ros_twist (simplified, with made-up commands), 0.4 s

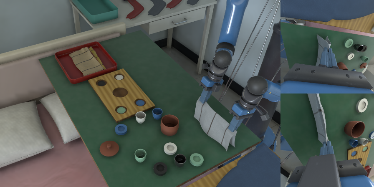R 436 56 119, 28 1 -96, 96 3 28, 3. L 431 256 121, 28 1 -96, 96 2 28, 3. Base. Camera 1203 822 1097, -36 -65 -67, -88 47 2

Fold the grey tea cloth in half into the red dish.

right_twist: {linear: {x: 0.038, y: -0.051, z: 0.065}, angular: {x: 0.01, y: -0.20, z: 0.00}}
right_gripper: {position: 0.003}
left_twist: {linear: {x: 0.038, y: -0.052, z: 0.064}, angular: {x: 0.00, y: -0.20, z: 0.02}}
left_gripper: {position: 0.003}
cmd_vel: {linear: {x: 0.000, y: 0.000}, angular: {z: 0.000}}
